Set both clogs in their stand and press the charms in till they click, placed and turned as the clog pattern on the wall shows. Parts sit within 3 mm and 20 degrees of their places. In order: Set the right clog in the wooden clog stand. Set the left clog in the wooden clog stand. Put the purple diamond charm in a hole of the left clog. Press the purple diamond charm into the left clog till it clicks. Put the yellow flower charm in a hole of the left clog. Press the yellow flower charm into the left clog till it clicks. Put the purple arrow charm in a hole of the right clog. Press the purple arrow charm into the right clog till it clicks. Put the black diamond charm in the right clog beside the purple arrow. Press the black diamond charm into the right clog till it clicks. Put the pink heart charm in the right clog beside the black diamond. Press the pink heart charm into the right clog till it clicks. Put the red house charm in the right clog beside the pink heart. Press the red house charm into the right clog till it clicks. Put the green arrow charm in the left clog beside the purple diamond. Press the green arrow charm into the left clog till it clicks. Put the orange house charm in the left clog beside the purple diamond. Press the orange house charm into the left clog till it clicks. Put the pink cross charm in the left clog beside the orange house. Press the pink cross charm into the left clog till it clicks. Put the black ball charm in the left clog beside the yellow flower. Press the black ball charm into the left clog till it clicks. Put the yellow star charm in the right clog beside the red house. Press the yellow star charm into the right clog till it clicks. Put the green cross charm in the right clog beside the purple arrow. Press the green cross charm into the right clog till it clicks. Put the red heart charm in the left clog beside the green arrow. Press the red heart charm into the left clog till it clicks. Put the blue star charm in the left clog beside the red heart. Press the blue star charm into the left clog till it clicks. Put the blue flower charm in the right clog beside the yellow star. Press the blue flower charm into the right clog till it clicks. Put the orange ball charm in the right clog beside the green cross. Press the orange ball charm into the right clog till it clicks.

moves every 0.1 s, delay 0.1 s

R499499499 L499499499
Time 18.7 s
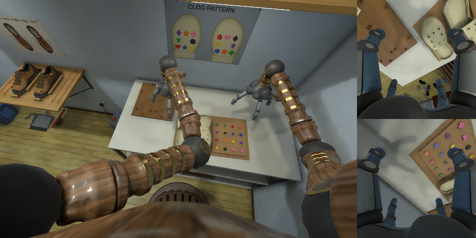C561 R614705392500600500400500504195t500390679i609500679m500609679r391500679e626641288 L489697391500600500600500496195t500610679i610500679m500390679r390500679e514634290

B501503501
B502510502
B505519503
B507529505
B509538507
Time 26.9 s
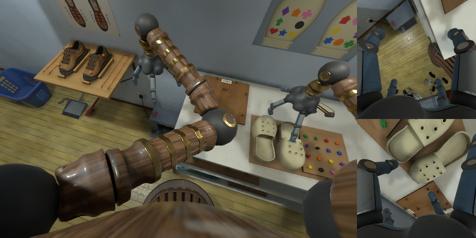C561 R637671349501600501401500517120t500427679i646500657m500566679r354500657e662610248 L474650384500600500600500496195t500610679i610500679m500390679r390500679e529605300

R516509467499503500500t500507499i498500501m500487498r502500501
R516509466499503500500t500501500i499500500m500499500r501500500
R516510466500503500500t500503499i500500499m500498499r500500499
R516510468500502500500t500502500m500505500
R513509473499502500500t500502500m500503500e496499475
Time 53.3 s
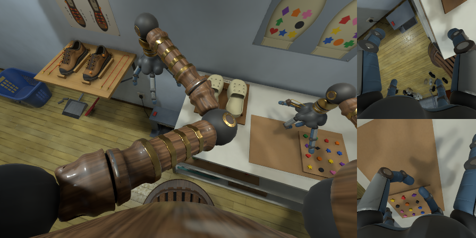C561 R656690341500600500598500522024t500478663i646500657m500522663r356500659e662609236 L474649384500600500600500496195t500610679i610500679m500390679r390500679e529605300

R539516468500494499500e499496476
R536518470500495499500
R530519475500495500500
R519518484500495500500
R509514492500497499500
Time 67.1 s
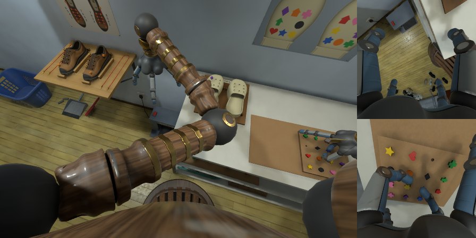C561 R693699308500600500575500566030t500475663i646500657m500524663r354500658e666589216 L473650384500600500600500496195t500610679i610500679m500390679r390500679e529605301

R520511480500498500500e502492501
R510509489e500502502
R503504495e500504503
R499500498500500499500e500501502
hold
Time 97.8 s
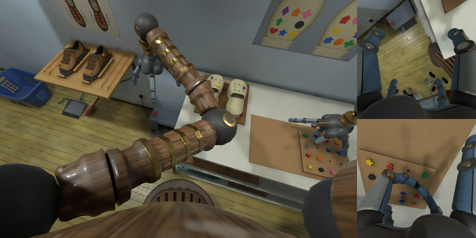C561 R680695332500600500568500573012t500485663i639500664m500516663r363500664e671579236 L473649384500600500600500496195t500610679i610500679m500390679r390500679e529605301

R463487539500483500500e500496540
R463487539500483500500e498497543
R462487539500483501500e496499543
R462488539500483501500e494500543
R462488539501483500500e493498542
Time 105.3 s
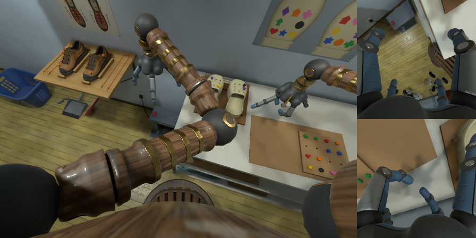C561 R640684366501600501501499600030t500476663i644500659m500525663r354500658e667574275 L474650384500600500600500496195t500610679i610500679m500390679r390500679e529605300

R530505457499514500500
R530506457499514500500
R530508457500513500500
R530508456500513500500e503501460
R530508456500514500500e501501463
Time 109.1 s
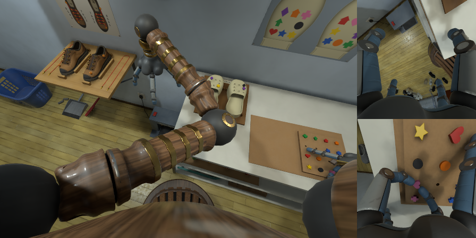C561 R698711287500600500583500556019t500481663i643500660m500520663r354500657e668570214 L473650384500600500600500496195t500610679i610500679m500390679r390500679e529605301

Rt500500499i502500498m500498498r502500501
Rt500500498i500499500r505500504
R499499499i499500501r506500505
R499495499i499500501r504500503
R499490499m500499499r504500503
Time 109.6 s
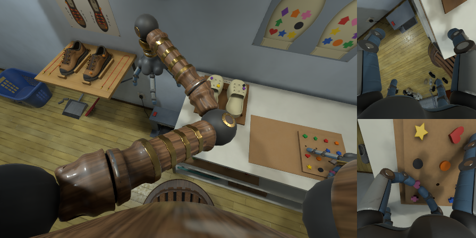C561 R698711287500600500583500556017t500482663i642500661m500519662r358500661e668570214 L473650384500600500600500496195t500610679i610500679m500390679r390500679e529605301

R498486499i499500500r503500503
R497484501
R491479510
R483475522i497500503r502500501e504483514 Le501500499
R474478533e506485524 Le502500499
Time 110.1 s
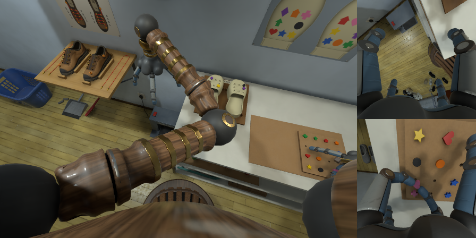C561 R696703289500600500583500556018t500482662i640500662m500519662r362500664e668565213 L473650384500600500600500496195t500610679i610500679m500390679r390500679e529605301

R469483539
R467487541i501500499
R467489542e505498534
R466491542
R466490542
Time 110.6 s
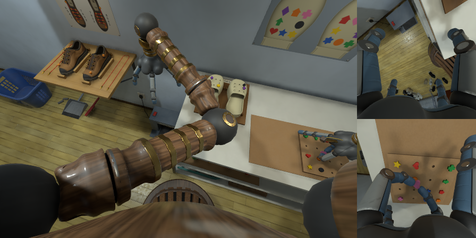C561 R681693310500600500583500556018t500482662i638500665m500519662r364500665e671557228 L474649384500600500600500496195t500610679i610500679m500390679r390500679e529604301

R466489543
R466490542e501503542
R466490542e499502544
R466490543500501500500e498504541
R466491542e496506542
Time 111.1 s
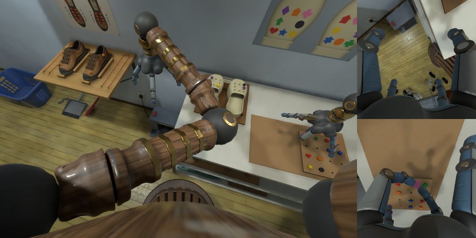C561 R663688333500600500583500556018t500482662i637500665m500519662r363500665e672557248 L474648384500600500600500496195t500610679i610500679m500390679r390500679e529604301

R467489543501500500500e494503543
R466492541e493507542
R466490542e491506543 Le499499500
R466491542e488505544
R465493542
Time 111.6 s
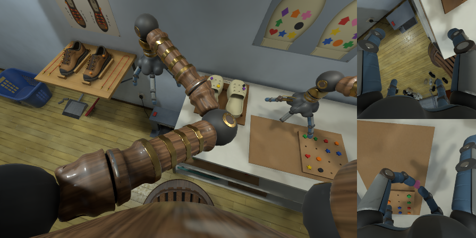C561 R643684359500600500583500556018t500482662i637500665m500519662r363500665e667560276 L474650384500600500600500496195t500610679i610500679m500390679r390500679e529605300

R466492544
R466495542e482509545
R466497542501501500500e479510544
R466497543e476511545
R466499542e474511543
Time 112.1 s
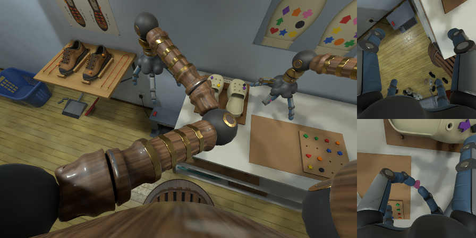C561 R627682381500600500584500555018t500482662i637500665m500519662r363500665e660563294 L474649384500600500600500496195t500610679i610500679m500390679r390500679e529605300

R466499542
R466498543
R466499542
R467499541e464511540
R470500538
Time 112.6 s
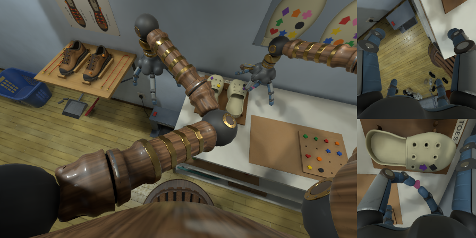C561 R609683404500600500584500555018t500482662i637500665m500519662r363500665e645570316 L474650383500600500600500496195t500610679i610500679m500390679r390500679e529605299

R477502528501500500500
R485505516
R494503506
R498500501
hold
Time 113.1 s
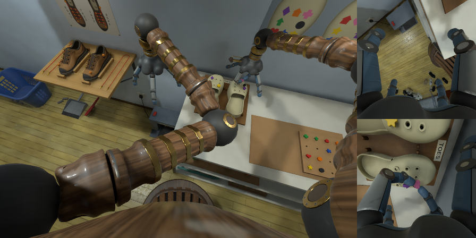C561 R599684418500600500584500555018t500482662i637500665m500519662r363500665e633573327 L474649383500600500600500496195t500610679i610500679m500390679r390500679e530605299

hold
R498504499
R498510499
R498512498
R499509499
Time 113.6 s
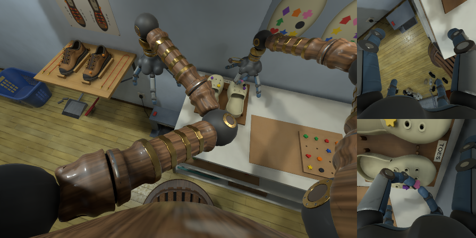C561 R599687418500600500584500555018t500482662i637500665m500519662r363500665e632576327 L474649383500600500600500496195t500610679i610500679m500390679r390500679e530605299

R500506499
R499504499e493504506
R499503498
R499503499
hold
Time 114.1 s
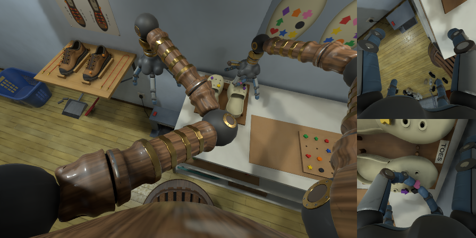C561 R599691418500600500584500555018t500482662i637500665m500519662r363500665e631577328 L474650383500600500600500496195t500610679i610500679m500390679r390500679e530605299

hold
hold
Ri502500498m500499500
Rt500501500i501500500m500499500
Rt500499500m500501500
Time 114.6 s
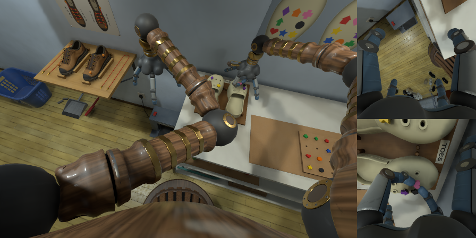C561 R599692418500600500584500555018t500482662i637500666m500519662r363500665e631577328 L474650383500600500600500496195t500610679i610500679m500390679r390500679e530605299

Rt500498500i501500499m500502500
Rt500497500m500503500
Ri498500502m500502500
Rt500498500i504500497r496500497
Ri506500495r494500495
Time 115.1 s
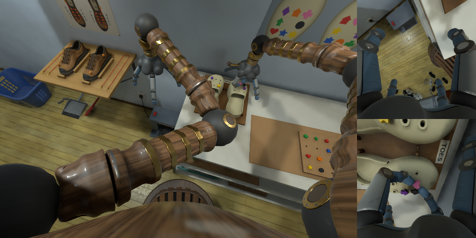C561 R599692418500600500584500555023t500479663i637500666m500522663r363500665e631577328 L474650383500600500600500496195t500610679i610500679m500390679r390500679e530605299

R499496498i507500494r493500494
R499491498r494500495
R502489501
R506492504i505500496
R509496505i505500496r499500499
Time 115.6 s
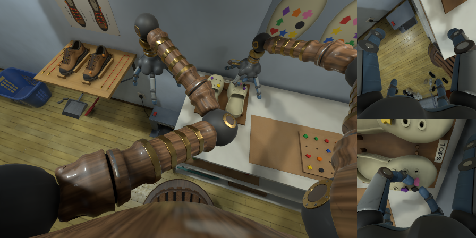C561 R600689419500600500584500555024t500478663i642500662m500522663r355500658e632576327 L474650383500600500600500496195t500610679i610500679m500390679r390500679e530605299

R507500504
R504503503
R500505500
R498507498i502500498
R497508497t500499501
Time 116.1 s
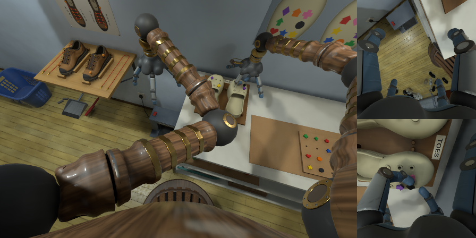C561 R602690420500600500584500555023t500479661i644500659m500522663r355500657e631578328 L474650383500600500600500496195t500610679i610500679m500390679r390500679e530605299

R497509498t500498503
R498510498500500499500t500496505
Rt500494507
Rt500493508i503500497
Rt500492509
Rt500491510
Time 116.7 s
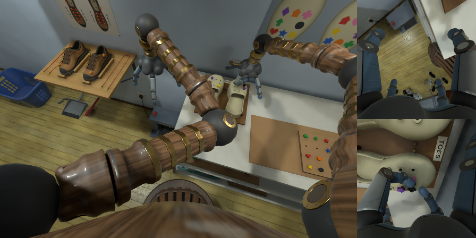C561 R602691421499600500584501555020t500482657i644500660m500522663r355500657e631580329 L474650384500600500600500496195t500610679i610500679m500390679r390500679e530605300

Rt500490511
R499503499t500485512m500503500
R499494499t500483512e498494503
R501485495500499499500t500483511m500503500
R506478489500496499500t500486508
R518477481501492499500t500498500
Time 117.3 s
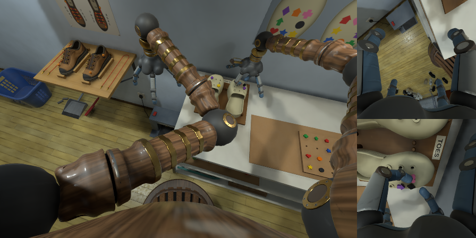C561 R602688420500600500583500555036t500469668i644500660m500524663r355500657e631576327 L474650384500600500600500496195t500610679i610500679m500390679r390500679e530605299

R530483473501489500500t500508494e526487478
R537492467500487500500t500510493
R539498466499486500500t500508495
R539501466499486500500
R538501466499487500500e523499470
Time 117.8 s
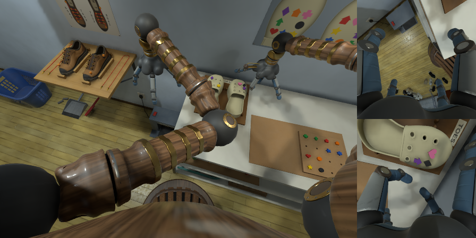C561 R618682406500600501570499572032t500473664i644500660m500525663r354500657e647569314 L474649383500600500600500496195t500610679i610500679m500390679r390500679e530605299

R538501465499487500500e521496470
R539501465500487500500e520500470
R539502466500487500500e518502470
R539504465499487500500e516501469
R539505466499487500500e514502470
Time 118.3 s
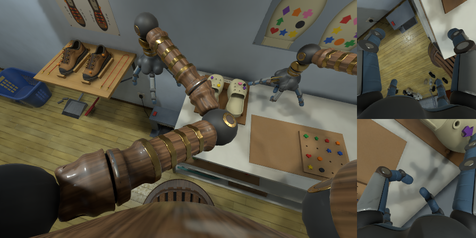C561 R642683386500600501547499588031t500475663i644500660m500525663r354500657e661566291 L474649384500600500600500496195t500610679i610500679m500390679r390500679e529604300

R538507466500487500500e513505470
R538509466500487500500e511505472
R539509466500486499500e510506471
R538509466500486499500e509508472
R538509466499487500500e507509474
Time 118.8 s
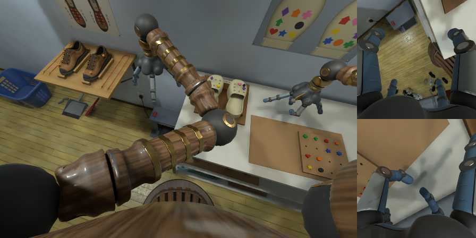C561 R661688369500600501525499597031t500475663i644500660m500525663r354500657e667568276 L474650384500600500600500496195t500610679i610500679m500390679r390500679e529605300

R539508467499487500500e505508476
R538509466500487499500e505508476
R537510466500487499500e504509476
R537510466500487500500e503509477
R539509466500487500500
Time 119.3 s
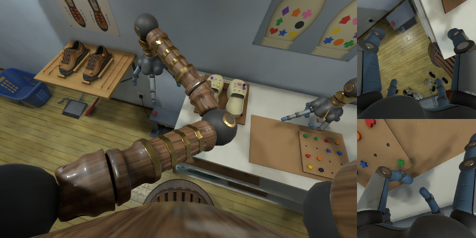C561 R683694351500600500499500600031t500475663i644500660m500525663r354500657e671571261 L473650384500600500600500496195t500610679i610500679m500390679r390500679e529605300

R538510466500487499500
R537510467500487499500
R535510469500487499500e500513488
R528511475500488499500e499511493
R518511484500490499500e498512497
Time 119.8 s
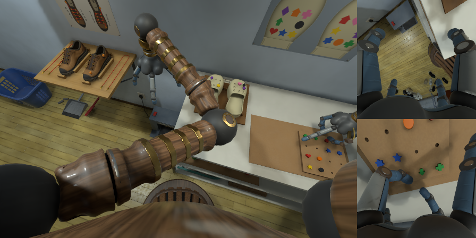C561 R703700334500600500474500596031t500475663i644500660m500525663r354500657e671576249 L473649384500600500600500496195t500610679i610500679m500390679r390500679e529605300

R508509491500494499500e499510503
R502504496500497499500e499506504
hold
hold
hold
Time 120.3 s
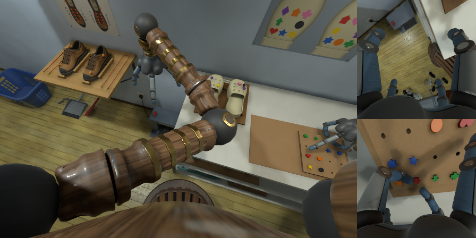C561 R709704329500600500463500593031t500475663i644500660m500525663r354500657e671579247 L473650384500600500600500496195t500610679i610500679m500390679r390500679e529605300

R499503499500498500500
R499509499500496500500
R499511499500497500500
R500509499500498500500
R499506499
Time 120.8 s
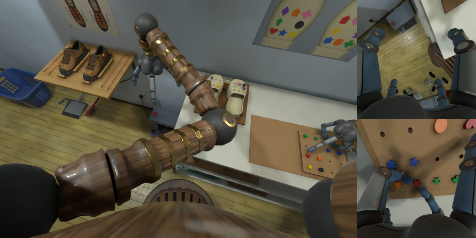C561 R709707329500600500460500591031t500475663i644500660m500525663r354500657e670582248 L473650384500600500600500496195t500610679i610500679m500390679r390500679e529605300

R499504499
hold
hold
hold
Rt500505500i502500498m500495500
hold
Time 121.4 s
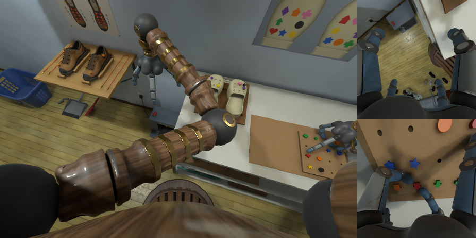C561 R709710329500600500459500591031t500475663i644500660m500525663r354500657e670584249 L473650384500600500600500496195t500610679i610500679m500390679r390500679e529605300

Rt500505500m500495500
Rt500505500i503500497m500495500
Rt500505500m500495500
Rt500501500m500498500
Rt500501498i502500498m500498498r501500502
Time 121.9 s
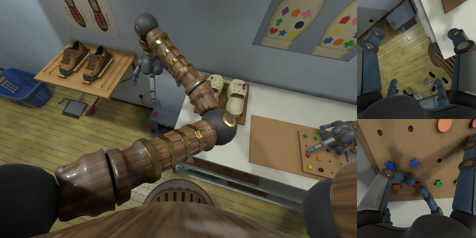C561 R709710329500600500459500591018t500482664i642500661m500519664r354500657e670584249 L473650384500600500600500496195t500610679i610500679m500390679r390500679e529605300

Ri501500499r503500503
R499497499i500500499r505500504
R499492499t500501499i500500499r507500505
R499488499i501500499r505500504
R498486499
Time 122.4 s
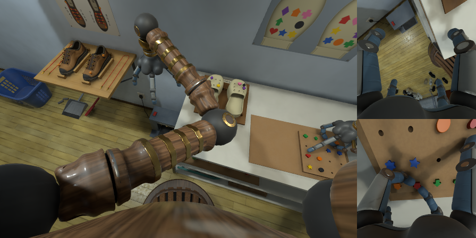C561 R709708329500600500459500591018t500481663i637500665m500519663r360500662e670583248 L473650384500600500600500496195t500610679i610500679m500390679r390500679e529605300

R493482503r502500502e502490504
R484476511e502484506
R474474519e502484511
R464478525e500486515
R459483530e499491521
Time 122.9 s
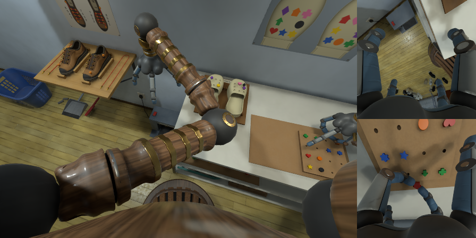C561 R701697335500600500459500591018t500481663i637500665m500519663r363500665e671574249 L473649384500600500600500496195t500610679i610500679m500390679r390500679e529605301

R458487532e498494525
R457489531e497496525
R457488532e496496527
R457488531e495497530
R457489531e494499530
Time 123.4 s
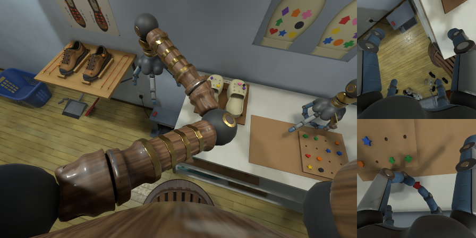C561 R678691353500600500459500591018t500481663i637500665m500519663r363500665e671569260 L473650384500600500600500496195t500610679i610500679m500390679r390500679e529605300

R458488531e493499531
R457489531500499501500e492501531
R457489532e490501534
R457490531e488499536
R457491531e487502535
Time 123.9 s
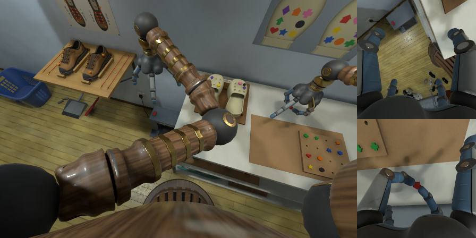C561 R656685371500600500458500591018t500481663i637500665m500519663r363500665e667567276 L474649384500600500600500496195t500610679i610500679m500390679r390500679e529605300

R456493531e485504536
R456493531
R457492532
R457496531
R456497532e476506539
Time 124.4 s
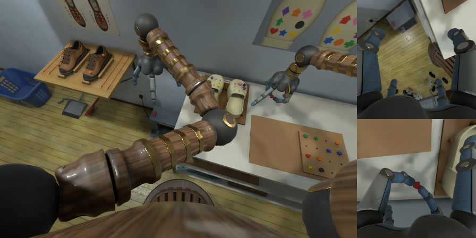C561 R633682388500600499458500591018t500481663i637500665m500519663r363500665e659567295 L474649384500600500600500496195t500610679i610500679m500390679r390500679e529605300

R456497532e474505539
R456498531e472506538
R457499531
R457498532
R457499530
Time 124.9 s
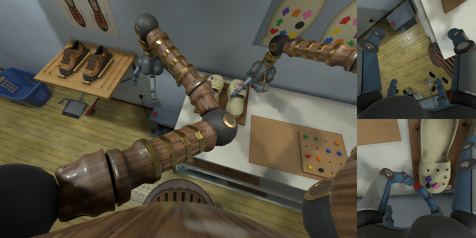C561 R610682406500600499458501591018t500481663i637500665m500519663r363500665e646570314 L474650383500600500600500496195t500610679i610500679m500390679r390500679e529605299

R459499529e465507533
R466502524
R476505516
R487505508
hold
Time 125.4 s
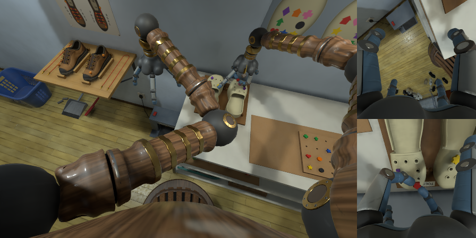C561 R592684419500600499458501591018t500481663i637500665m500519663r363500665e631574329 L474650383500600500600500496195t500610679i610500679m500390679r390500679e530605299

R499499499
hold
hold
R499504499501499499500
R500509498
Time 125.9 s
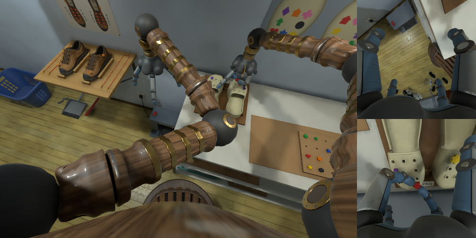C561 R592685420500600500458500591018t500481663i637500665m500519663r363500665e629575330 L474650383500600500600500496195t500610679i610500679m500390679r390500679e530605299

R500511498500499500500
R500510498
R499507498
R499504499
R499503500
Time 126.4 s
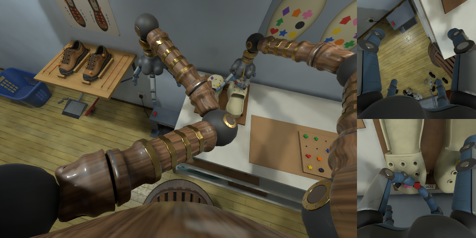C561 R592690419500600500457500590018t500481663i637500665m500519663r363500665e629578329 L474650383500600500600500496195t500610679i610500679m500390679r390500679e530605299

R498503499
hold
hold
hold
hold
